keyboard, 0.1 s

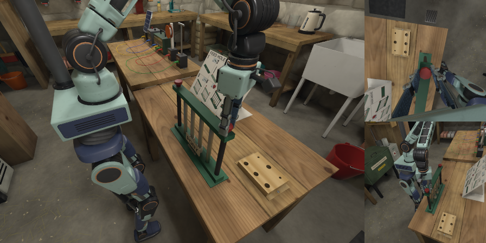R 131 332 368, 0 100 0, -64 0 -77, 34. Base. Camera 621, -1 65 76, 100 1 0

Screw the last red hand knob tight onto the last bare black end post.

> z14
